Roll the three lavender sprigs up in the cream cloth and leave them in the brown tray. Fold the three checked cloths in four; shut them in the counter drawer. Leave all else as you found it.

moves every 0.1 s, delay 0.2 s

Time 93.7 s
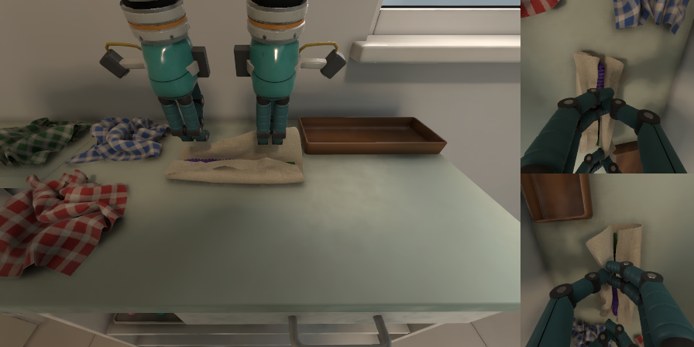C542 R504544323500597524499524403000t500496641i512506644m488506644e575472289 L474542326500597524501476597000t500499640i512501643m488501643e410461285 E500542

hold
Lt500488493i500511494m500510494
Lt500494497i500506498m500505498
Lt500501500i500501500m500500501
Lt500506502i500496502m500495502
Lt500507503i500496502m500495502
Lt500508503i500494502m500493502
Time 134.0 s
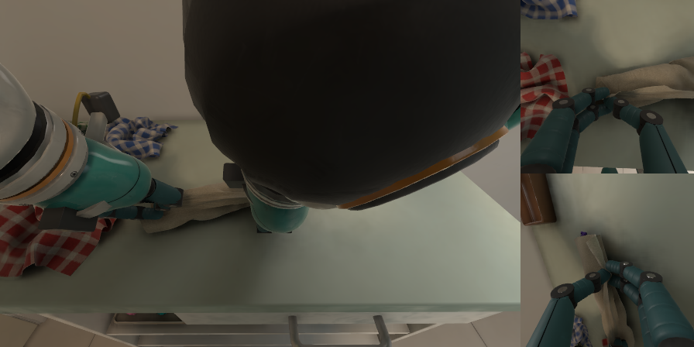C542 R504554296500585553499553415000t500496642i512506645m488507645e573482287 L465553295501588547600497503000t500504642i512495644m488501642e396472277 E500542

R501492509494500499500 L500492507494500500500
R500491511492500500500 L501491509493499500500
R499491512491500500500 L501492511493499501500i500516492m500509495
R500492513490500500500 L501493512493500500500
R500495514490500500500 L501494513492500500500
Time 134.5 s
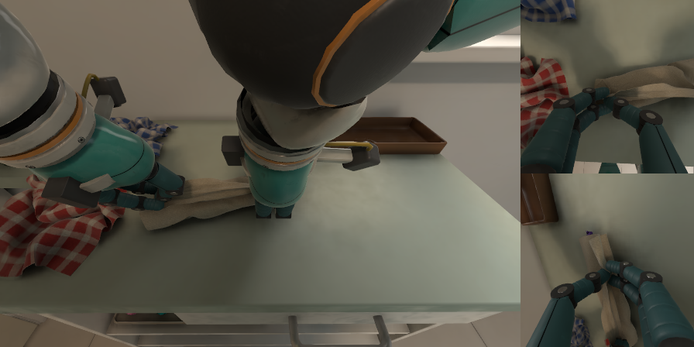C542 R504551299500589546499546411000t500496642i512506645m488507645e575478288 L466550298501592540600498503000t500504643i512495645m488501642e397467278 E500542

R500496515491500500500 L500496514492500500500e504488503
R500497516492500500500 L501497516493500500500e505490503
R500497517492500501500 L500498519493500500500
R500498517492500501500 L500498519492500500500
R501500516491500500500 L500500518492500500500t500481489
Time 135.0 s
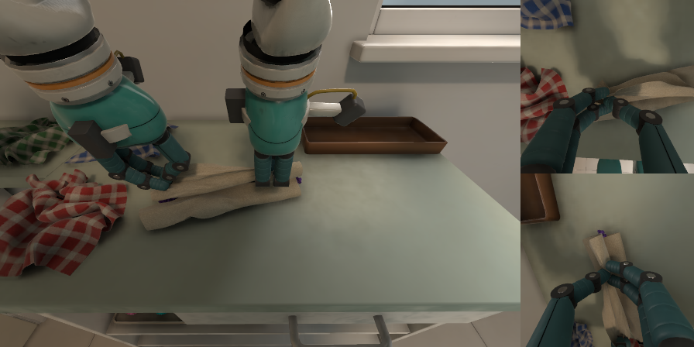C542 R504548307501596529499529404000t500496642i512506645m488507645e576474288 L466547305500596527600499504000t500503643i512495645m488501642e398461279 E500542

R501502515492500500500 L501501518493500500500
R500504515492500500500 L501503517493500500500m500510495
R501507514492500500500 L500507517493500500500
R501509513493500500500 L500510516494500500500i500517491
R500510512494500500500 L500510515495499500500t500481488
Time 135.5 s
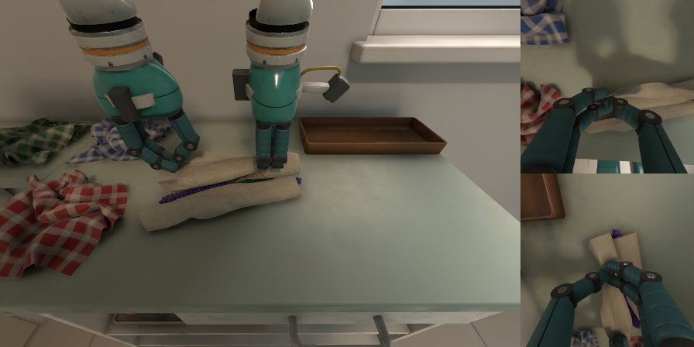C542 R504549315500599514499514401000t500496642i512506645m488507645e575474288 L466548314500599513600499504000t500503643i512494645m488501642e402461281 E500542

R500510512495500500500 L500510515495500500500i500518491
R501509512496500500500 L499509515496500500500
R501509511 L499509514
R500508510498500500500 L500508514499500500500
R501508510 L500508513499500500500
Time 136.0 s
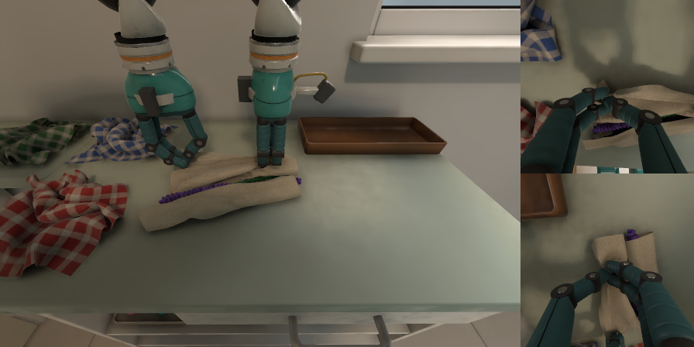C542 R504554322500600503499503400000t500496642i512506645m488507645e570478289 L466553323500600502600500504000t500503643i512494645m488501643e408466284 E500542

R501506509499500500500 L500506511499500500500
R500505506 L500505508
R500502503
hold
hold
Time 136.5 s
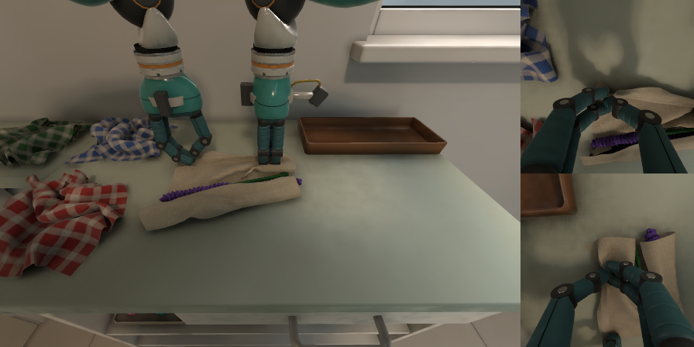C542 R504558326500600500499500400000t500496642i512506645m488506645e566480288 L466557329500600500600500504000t500503643i512494645m488501643e412470286 E500542

hold
hold
R500501501 L499502501
R500501502 L499504501
R500501502 L500505501
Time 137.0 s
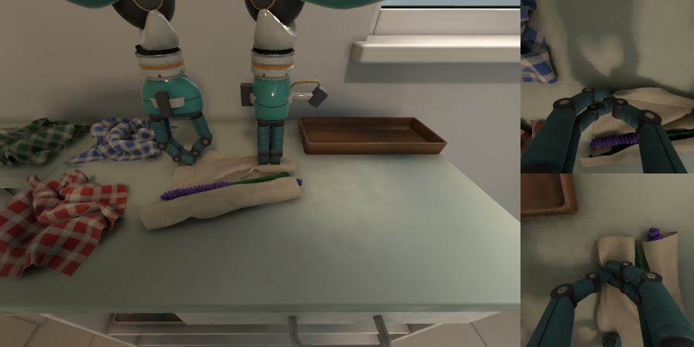C542 R504558327500600500499500400000t500496642i512506645m488506645e566480288 L466557329500600500600500504000t500503643i512494645m488501643e412470286 E500542

R501500503 L500504502
R501500504 L500503502
R500501504 L499503503
R500501505 L499502504
R501500507 L499502505
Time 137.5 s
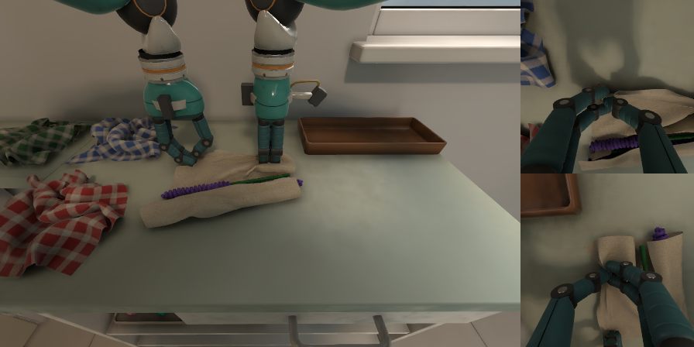C542 R504558328500600500499500400000t500496642i512506645m488506645e565481289 L467558330500600501600500504000t500503643i512494645m488501643e413471286 E500542

R501500508 L499503507
R501500509 L499503508
R500500509 L499502509
R500500509 L499502510
R501500509 L499503510
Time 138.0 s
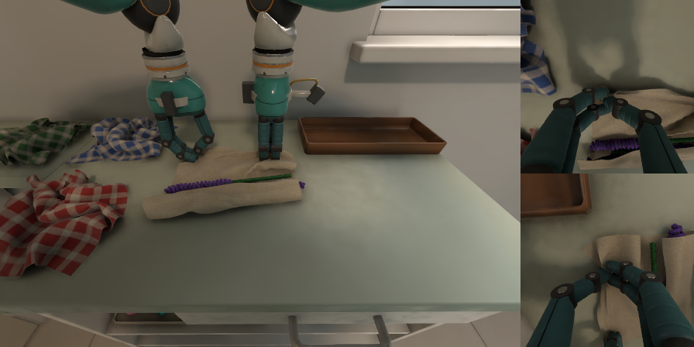C542 R504559332500600500499500400000t500496642i512506645m488507645e563481289 L467558333500600501600499504000t500503643i512494645m488501643e415472287 E500542

R501500510 L499502509
R501500509 L498502509
R501500508 L498503509
R501500508 L498503509
R501500508 L498502508
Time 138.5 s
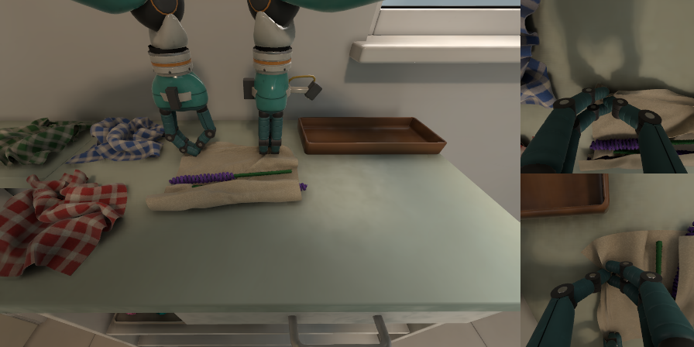C542 R504559336500600500499500400000t500496642i512506645m488507645e560481289 L466558338501600500600499504000t500503643i512494645m488501643e418473287 E500542

R501500507 L498502507
R501500505 L499503505
R502500503 L499503503
hold
hold
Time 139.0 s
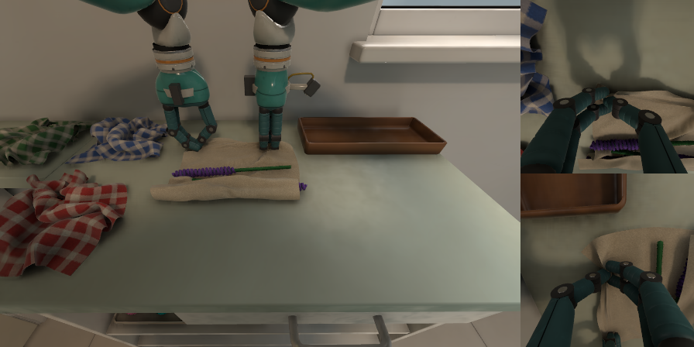C542 R505559340500600500499500400000t500496642i512506645m488507645e556482288 L466558342501600500600499504000t500503643i512494645m488501643e421474288 E500542

R501503500 L499502500
R501504500 L501502500
R501503501t500512494i500489495m500488495 L500501500t500487493i500512494m500505497
R501501502t500499500i500500499m500499499 Lt500500499i500502499m500495502
R500501502t500490503i500507501m500507501 L498501500t500510502i500493501m500487503
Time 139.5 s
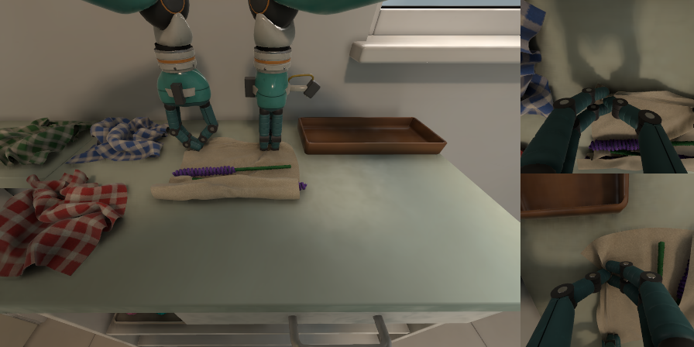C542 R505559340500600500499500400000t500496642i512506645m488507645e556482288 L467558342500600500600500504000t500503643i512494645m488501643e422474288 E500542

R500501503t500489504i500509502m500508502 L497501500t500511503m500489504
R500501503t500485503i500512502m500512502 L496501500t500516503i500488501m500487503
R500501503t500490502m500511502 L497501500t500509502i500490502m500493502
R500501503t500488501i500511501m500513501 L497501500t500512501i500487501m500490501
R500502504t500491501m500511501 L497502500t500510501i500490501m500490501
